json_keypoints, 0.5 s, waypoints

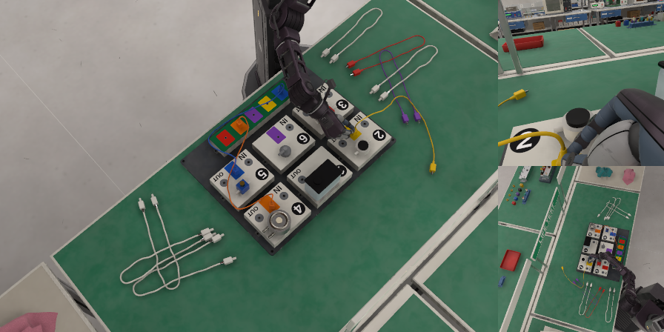R -13 -615 73, 72 -1 -70, 0 -100 1, 0, tips 14 30 104, 15 40 103, 5 37 56, -9 35 50, -18 34 45. Base. Camera -421 -1348 1486, 5 44 -90, 97 -22 -5
{"arm": {"points": [-99.4, -613.9, 156.1, -13.2, -605.2, 72.5, -13.2, -625.2, 72.8], "thumb": [14.5, 30.5, 104.2], "index": [15.0, 39.6, 102.9], "middle": [5.0, 37.0, 56.1], "ring": [-8.5, 35.4, 49.6], "little": [-18.4, 34.2, 45.2]}, "base": [0.0, 0.0, 0.000]}

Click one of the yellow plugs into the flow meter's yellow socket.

{"arm": {"points": [-93.0, -611.6, 153.6, -7.3, -602.3, 69.5, -7.3, -622.3, 69.7], "thumb": [13.6, 35.0, 102.0], "index": [14.4, 42.9, 103.4], "middle": [5.0, 37.0, 56.8], "ring": [-8.5, 35.1, 50.7], "little": [-18.1, 34.1, 46.0]}, "base": [-0.1, 0.1, 0.000]}
